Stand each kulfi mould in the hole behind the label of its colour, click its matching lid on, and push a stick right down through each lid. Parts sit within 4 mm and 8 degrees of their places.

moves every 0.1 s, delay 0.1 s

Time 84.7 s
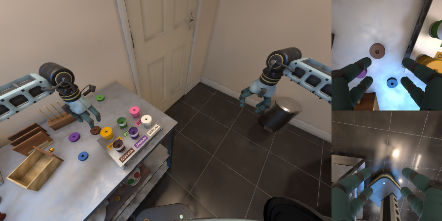C550 R598612355501600500585500447048t519468631i519532632m481532631r481468631e618557280 L418618338500600499589500455048t518532631i519468631m481468632r481533631e386559269 E492550

L492545503
L497530500
L499515499501500500500
hold
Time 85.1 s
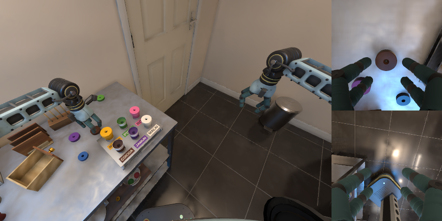C550 R598612354501600500585499447048t519468631i519532632m481532631r481468631e618557280 L413633341499600499589500455048t518532631i519468631m481468632r481533631e387564270 E492550

hold
hold
L500507500
L500514500501500499500
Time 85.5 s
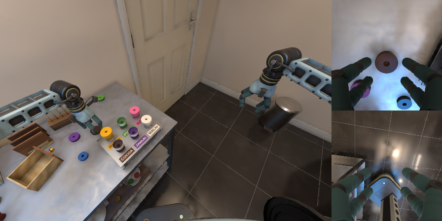C550 R598612355501600500585500447048t519468631i519532632m481532631r481468631e618557280 L413635341500600500589500455048t518532631i519468631m481468632r481533631e387565270 E492550

L500520500e503504502
L500520499t500494500i500506500m500507499r500494500
L500515499t500488500i500512500m500512499r500488500
L500509499t500494500i500506500m500505499r500494500
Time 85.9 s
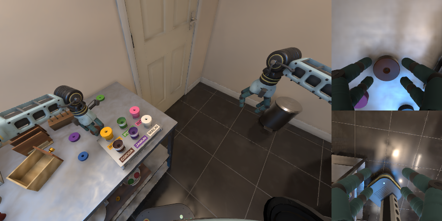C550 R598612355501600500585500447048t519468631i519532632m481532631r481468631e618557280 L413641341500600500589500455043t518529631i519470631m481470631r481530631e388566271 E492550

Lt500493498i500512497m500512497r500488497
Lt500485495i500525491m500526491r500475491
Lt500475489i500537481m500538481r500462481
Lt500475489i500537481m500537480r500462480
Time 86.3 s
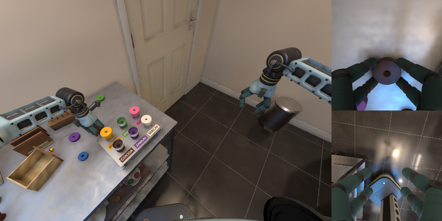C550 R598612355501600500585500447048t519468631i519532632m481532631r481468631e618557280 L413643341500600500589500455028t519522630i519479630m481479630r481523630e388567271 E492550

hold
hold
L500484498501503500500t499477490
L502467497503506499500
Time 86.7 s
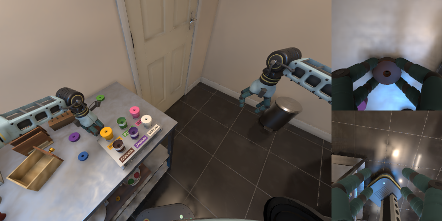C550 R598612355501600500585500447048t519468631i519532632m481532631r481468631e618557280 L413642341500600500589500455026t519521629i519479630m481479630r481522630e388567271 E492550

L506449493504510498500
L511442487505512497500
L519442479504514497500
L526447472504515496500
